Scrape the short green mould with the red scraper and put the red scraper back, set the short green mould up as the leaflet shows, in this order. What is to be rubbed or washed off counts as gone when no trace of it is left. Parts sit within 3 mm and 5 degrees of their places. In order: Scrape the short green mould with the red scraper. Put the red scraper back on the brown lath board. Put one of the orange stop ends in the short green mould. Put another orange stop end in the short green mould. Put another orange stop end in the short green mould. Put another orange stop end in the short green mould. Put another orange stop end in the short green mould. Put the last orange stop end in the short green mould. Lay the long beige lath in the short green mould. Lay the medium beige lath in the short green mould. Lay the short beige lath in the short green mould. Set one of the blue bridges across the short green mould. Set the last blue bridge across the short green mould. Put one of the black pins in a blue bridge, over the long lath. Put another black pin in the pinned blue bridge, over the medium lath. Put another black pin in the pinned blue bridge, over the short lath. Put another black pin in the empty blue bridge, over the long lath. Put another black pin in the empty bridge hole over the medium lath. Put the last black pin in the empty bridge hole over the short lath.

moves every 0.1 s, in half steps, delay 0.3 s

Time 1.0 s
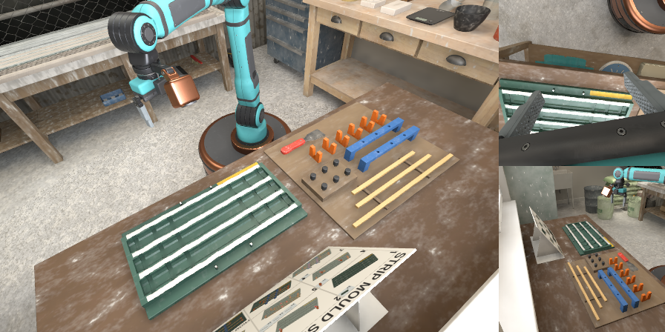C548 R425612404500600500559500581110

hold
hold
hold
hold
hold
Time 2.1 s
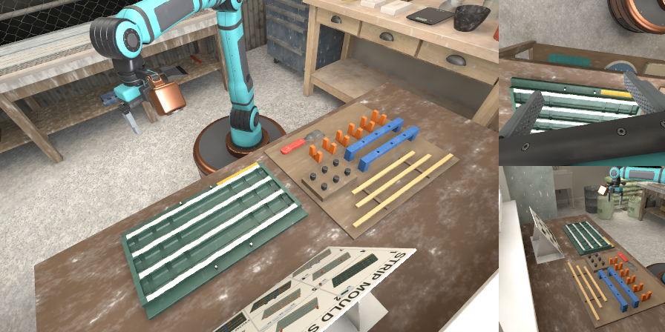C548 R420612398500600500558500581102

R642548538499460470500
R645550539500460468500
R646548541500458468500
R646548541500458468500
R646548541500458468500
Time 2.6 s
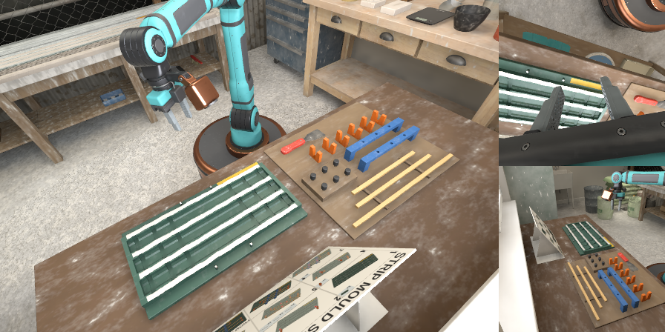C548 R442620404515599501539493592050

R644548543500460468500
R644548543500460468500
R644548543500460468500
R644546542500458468500
R644546542500458468500
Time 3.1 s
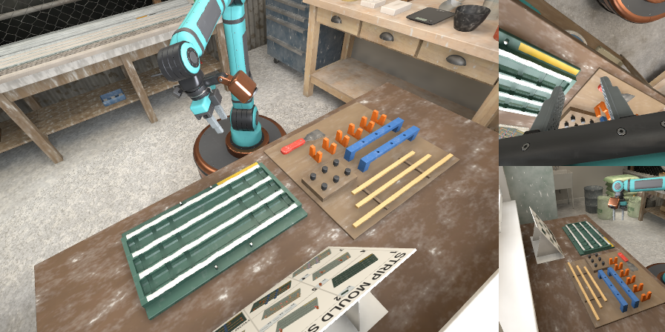C548 R469630411533594508511488599050

R643546544500458468500
R643546544500460468500
R643546544500460468500
R640546543500460468500
R635548541500460468500
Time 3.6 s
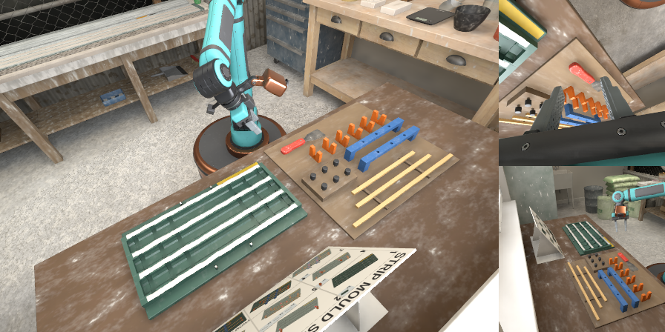C548 R499640419548585520478489597050

R621550538501462470500
R604552534500466472500
R579556526500476478500
R555558519499486487500
R533544513
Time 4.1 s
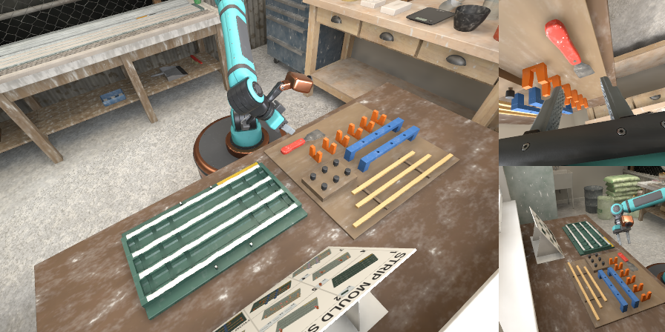C548 R525649427557575534452496588050

hold
hold
hold
hold
hold
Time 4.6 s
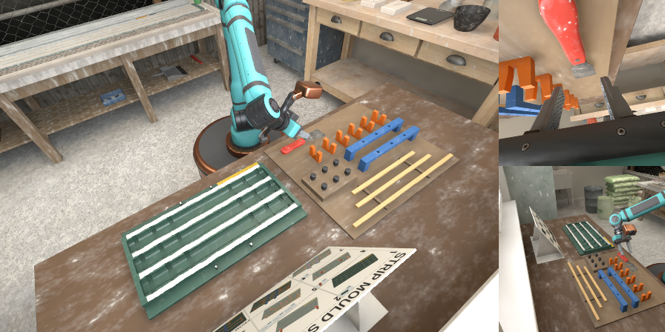C548 R534658430559571539445500584050

hold
hold
R499496503
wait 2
R500514504
R499532507
R499546507
R500546504
R499542503
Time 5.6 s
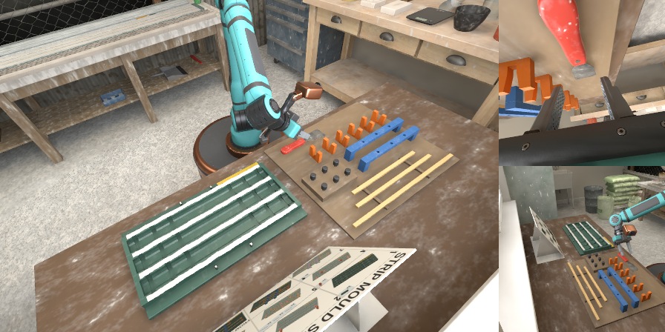C548 R534660430559571539445500584050

R499538503
R499528503
hold
hold
hold
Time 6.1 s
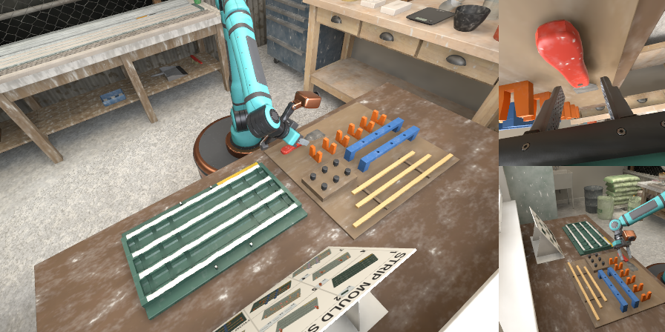C548 R534668430559571539445500584050

hold
R499498503500500500460
R499498503500500500460
R499498503500500500460
R501498502500500500471
hold
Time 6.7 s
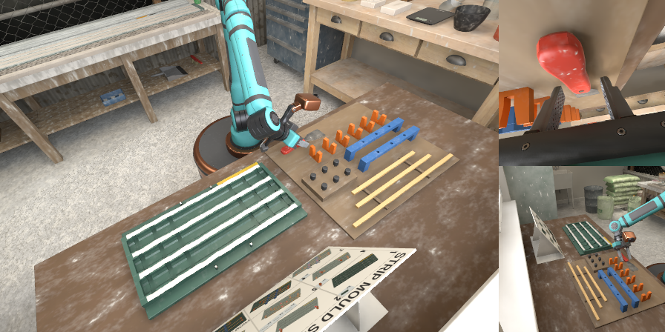C548 R534670430559571539445500584029

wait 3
R499494503
R499480503
R499460503
R495430498
R486406486498500501500
R465402460496500506500
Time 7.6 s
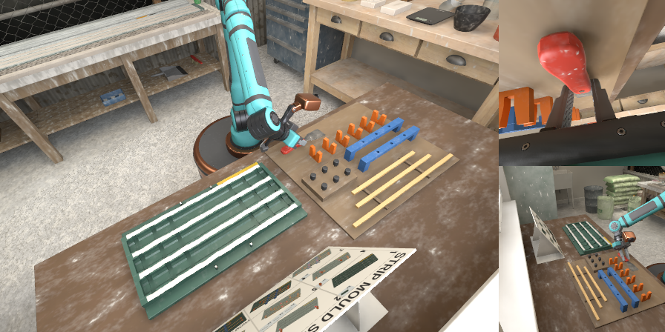C548 R534669430559571539445500584025

R440412431492500512500
R417440406488500518500
R404462390487500520500
R399476383487500520500
R396484380487500520500
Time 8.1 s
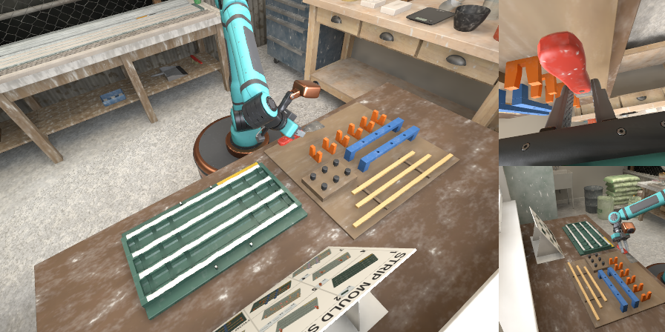C548 R529653424557573537445500584025

R396486380487500520500
R396488380486500523500
R396488380486500523500
R396486380486500523500
R396488380485500521500
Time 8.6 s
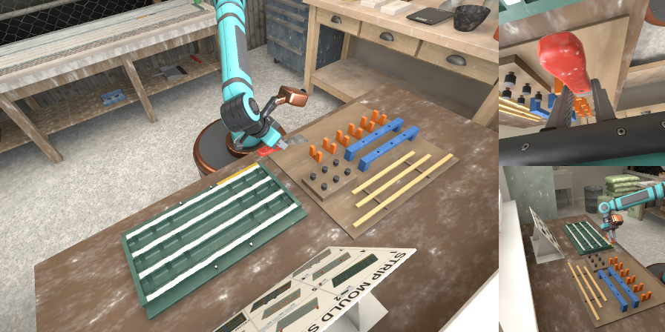C548 R512649404548582531445500584025

R396486380485500521500
R395486378485500521500
R395486378486500523500
R393488379486500523500
R394488381486500523500
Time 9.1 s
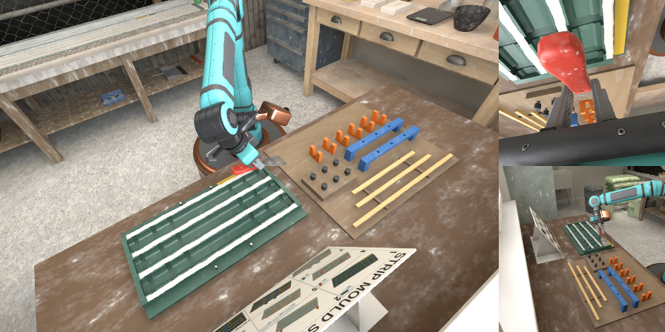C548 R490646378535591522445500584025

R394486381485500521500
R395486378485500521500
R395486378485500521500
R395486378485500521500
R395484378485500521500
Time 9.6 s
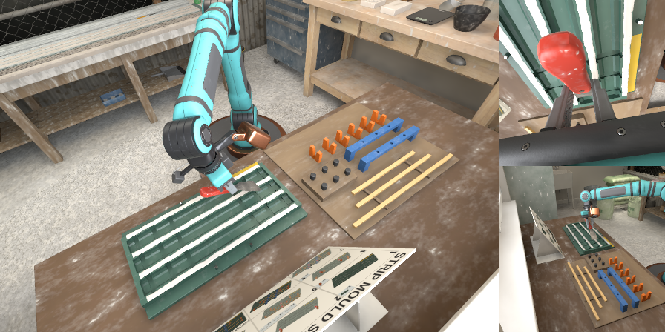C548 R472644357523596515445500584025

R395484378486500523500
R395484378486500523500
R395484378486500523500
R395484378485498521500
R393484379485498521500
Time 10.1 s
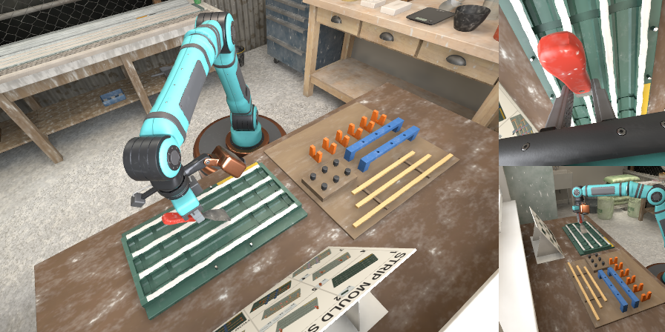C548 R453642333510599506445500584025

R393484379485500521500
R395484378485500521500
R396484380485500521500
R399484383487500520500
R409486396488500520500
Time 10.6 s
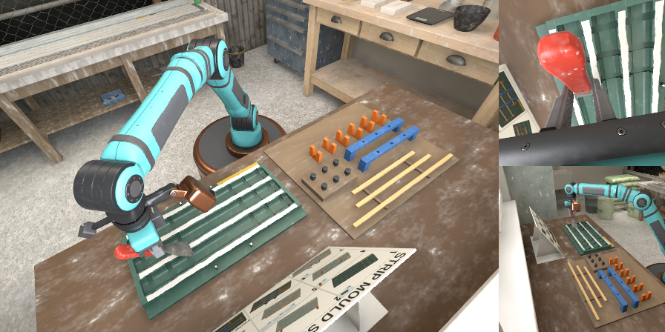C548 R431638308495600497445500584025

R426488413490500517500
R450492445
R474494472
hold
hold
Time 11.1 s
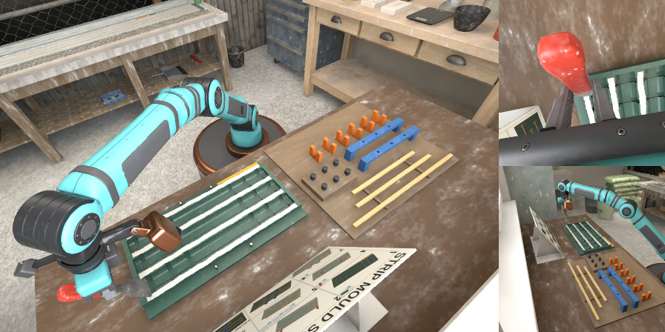C548 R415636288484598490445500584025

hold
hold
R499516503
R499532503
R500540504
R502536506
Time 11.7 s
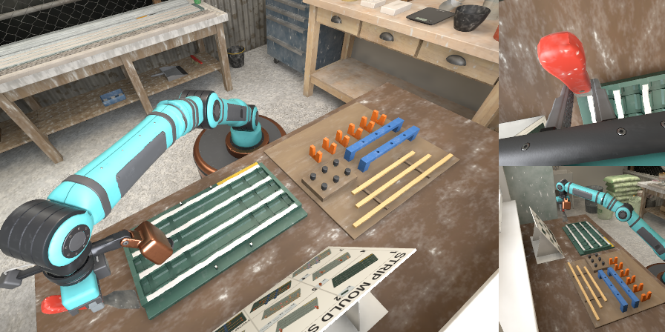C548 R411636284482598488445500584025

R505524507
R508518510
R515512511
R523506519
R533504523
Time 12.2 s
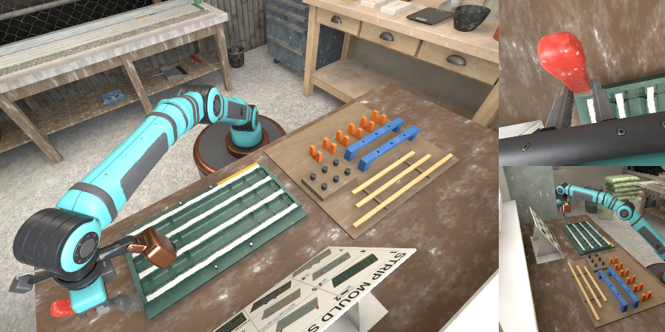C548 R411642285481598488445500584025

R542506529
R559506539
R576506549
R593506560
R603506569
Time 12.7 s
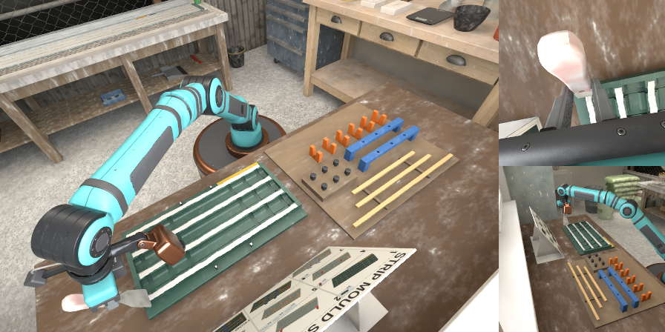C548 R416643288481597487445500584025

R606506572
R609506573
R609506573
R610506575
R610506575
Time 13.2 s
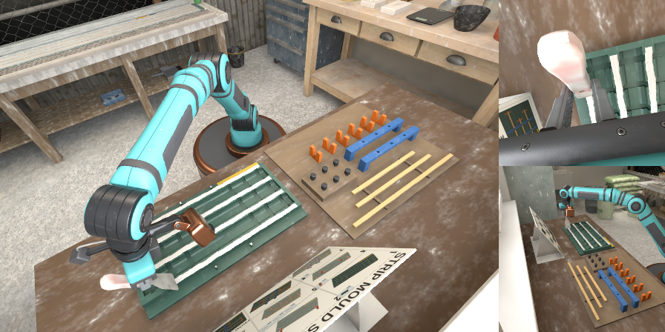C548 R431643298481597487445500584025

R610506575
R609506573
R609506573
R610506575499500498500
R610506575
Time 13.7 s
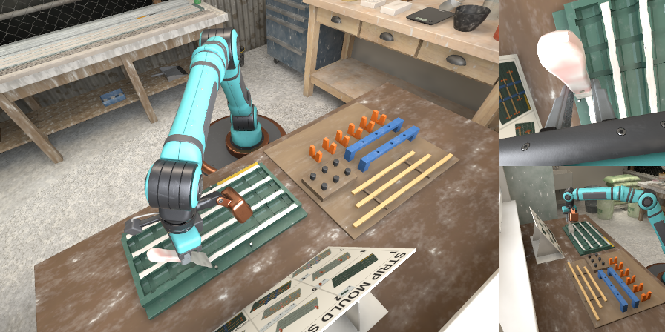C548 R453643312481597487445500584025

R610506575
R609506573
R609506573502500499500
R609506573
R611506574
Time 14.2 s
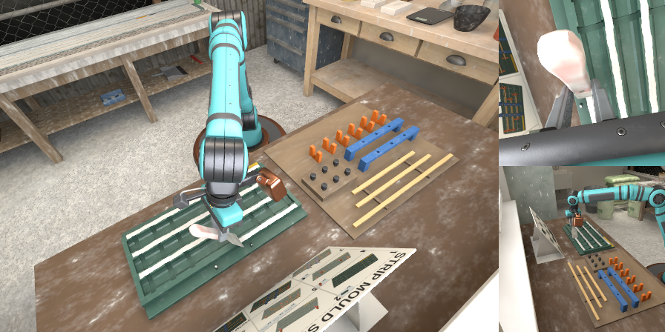C548 R473643325480597486445501584025

R610506575
R610506575
R607506574
R600506568
R591506561
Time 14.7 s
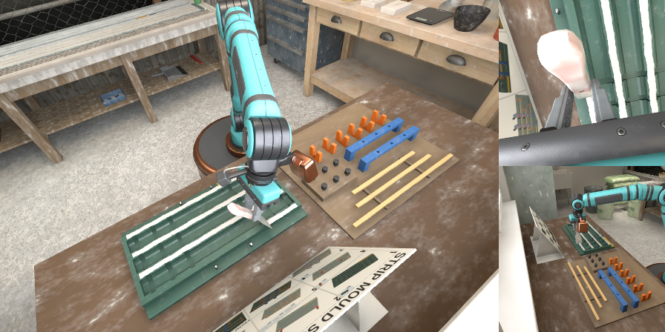C548 R491643337480597486445500584025

R574506550
R557506540
R536506526
R519502516
R500478504
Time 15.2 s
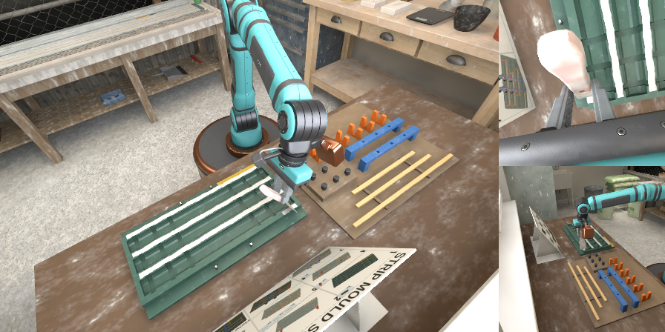C548 R511643350480597487445500584025

R483454494
R446442478498500501500
R412452462
R382474448499500503500
R368488439
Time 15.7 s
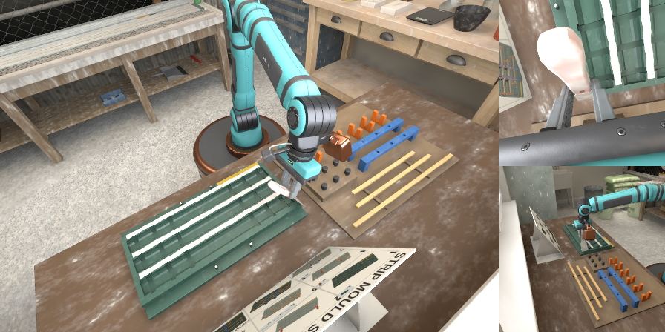C548 R513641351481597487445500584025

R363496438
R363500436
R361500437497500503500
R361500437
R361502437
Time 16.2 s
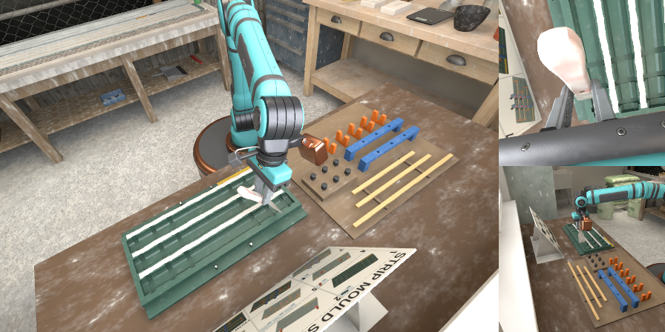C548 R493637342480597487445500583025

R361502437
R361502437
R361502437499500503500
R361500437
R361500437497500503500
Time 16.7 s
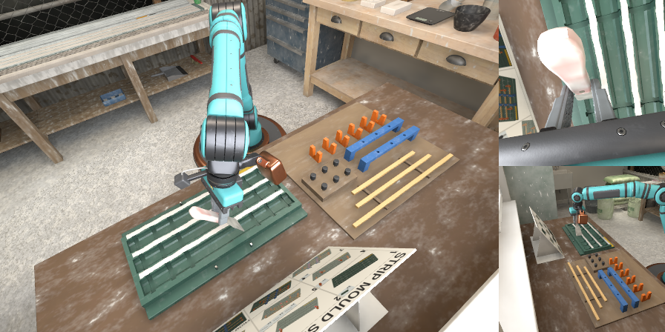C548 R464638328480597486445500583025

R361500437
R361502437
R361502437
R361502437499500503500
R363502438
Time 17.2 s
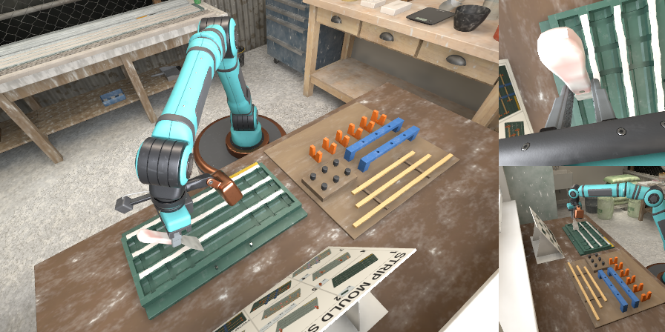C548 R438639316479597485445500583025

R369500441497500503500
R382500448
R403500457
R435498472
hold
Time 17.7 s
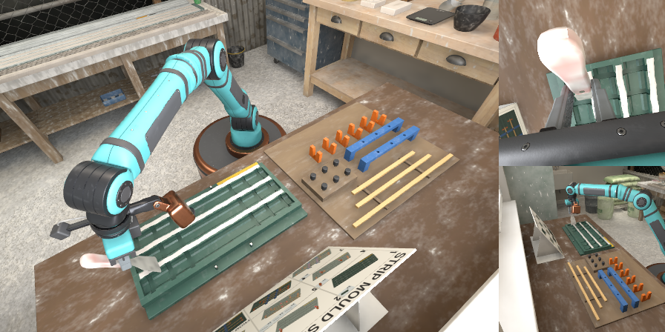C548 R412640303478596485445500583025

R486496497
hold
hold
hold
R501508502
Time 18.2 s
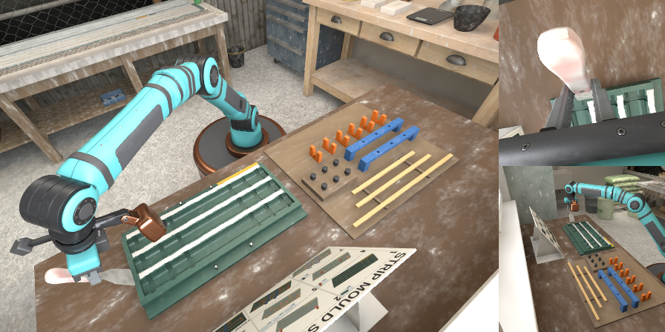C548 R402640298477596484445501583025

R501518504
R504522505502500499500
R507520506
R513512512
R519508516
R528506521
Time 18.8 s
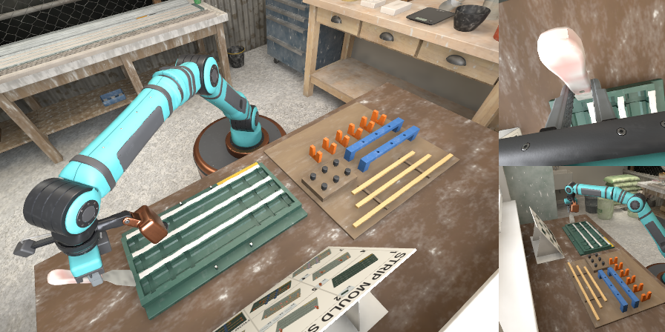C548 R402642298477596484445500583025

R536506526
R553506537
R569508548
R588508558
R600508566
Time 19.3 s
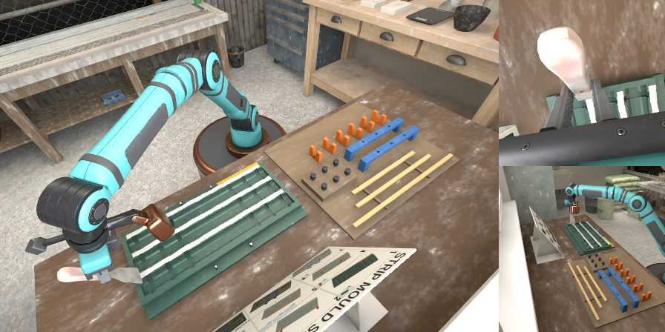C548 R406643301477596485445500583025

R606506572
R610506575499500498500
R610506575
R610506575
R610506575
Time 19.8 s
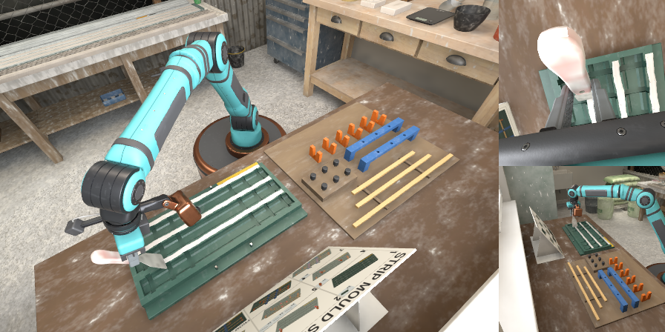C548 R423644312477596484445500583025

R610506575
R610506575
R610506575502500499500
R610506575
R610506575
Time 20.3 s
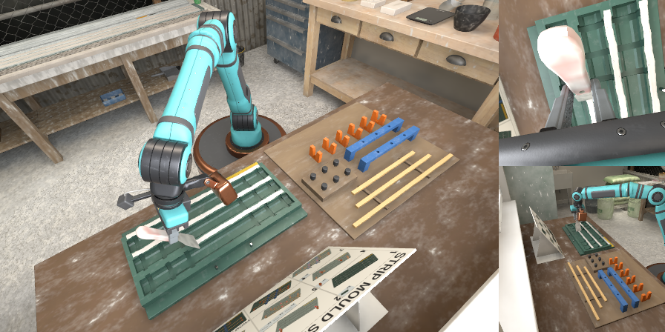C548 R441644324476596484445501583025

R611508574
R610508575
R610508575
R610506575
R610506575
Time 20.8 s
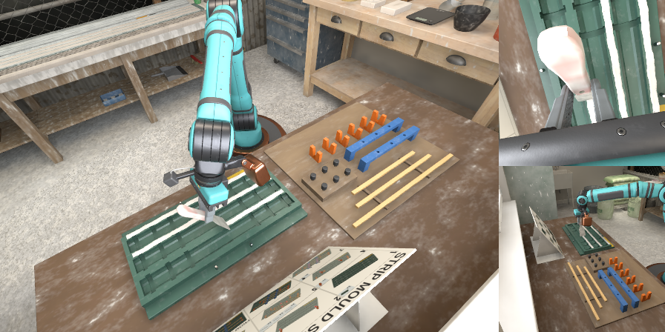C548 R463644339476596484445500583025

R610506575
R610506577
R610506575
R604506571499500498500
R592506564
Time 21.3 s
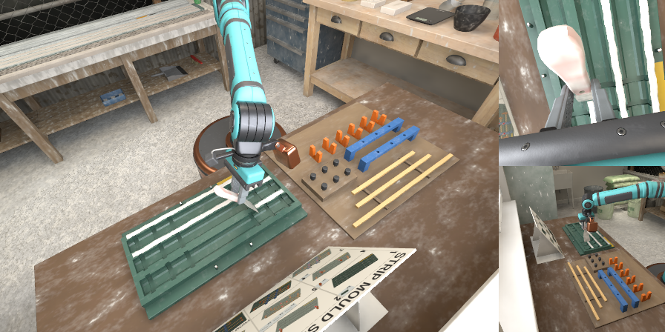C548 R482644351476596484445500583025

R575506552
R557508540
R536508526
R519502514
R500476504
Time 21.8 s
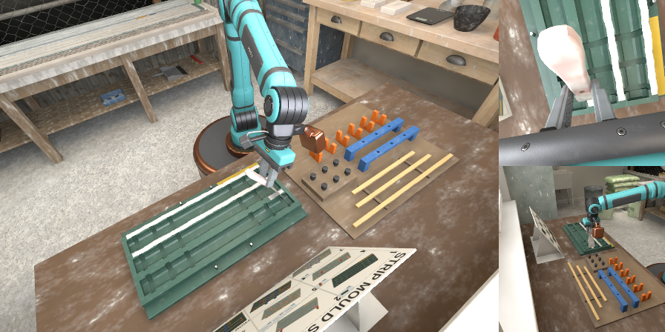C548 R500644363476596483445501583025

R483450496
R447442480
R412454462
R382476446499500503500
R368490439
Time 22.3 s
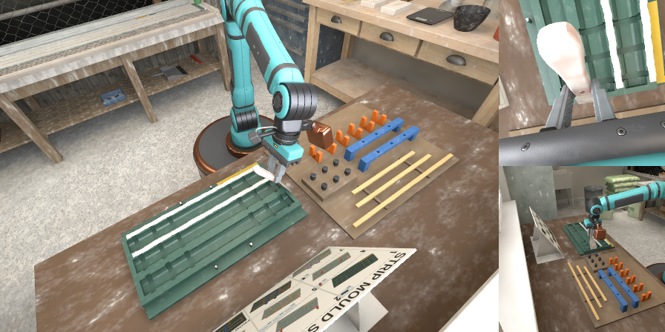C548 R504642365476596484445501583025

R363496436
R361498437
R359500438499502503500
R359502438
R361500437498500505500
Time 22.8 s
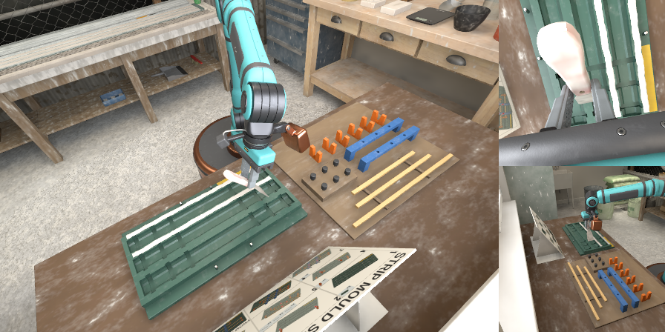C548 R482637355476596484445501583025

R361500437
R361500437
R360500435
R358502436
R360502435
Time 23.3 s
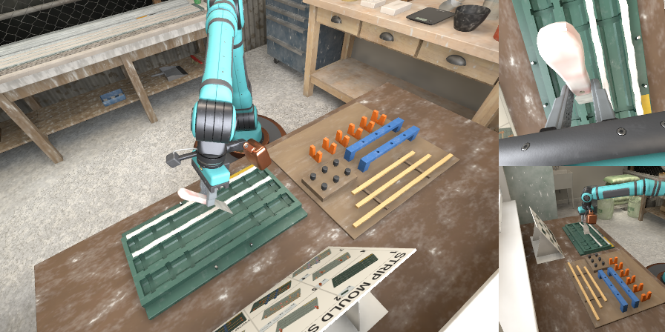C548 R458638343475595483445500583025

R361502437497502503500
R361500437
R361500437
R361500437
R361502439
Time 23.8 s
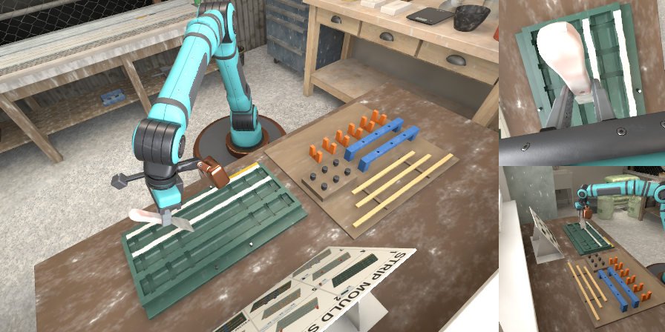C548 R431639330475595483445500583025

R367502441499500503500
R382500448
R403500457
R437498471497500503500
hold
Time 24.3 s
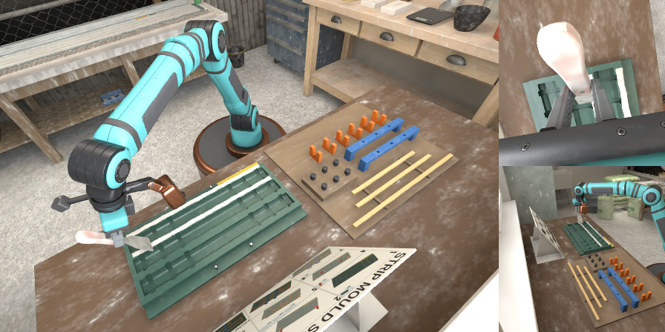C548 R403640317474595483445500584025

R488496496
hold
hold
hold
R499508503
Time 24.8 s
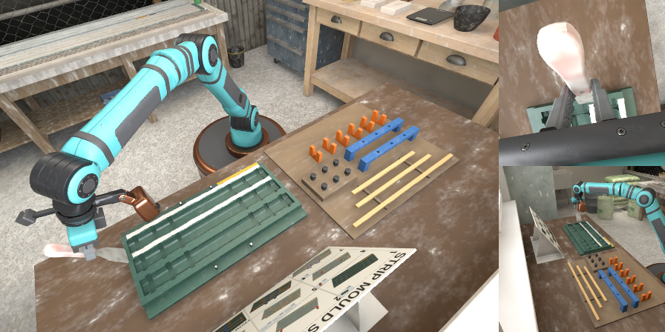C548 R393640312472594482445500584025

R501518504498500501500
R502522506
R507520508
R513512512
R519508516
R528506521
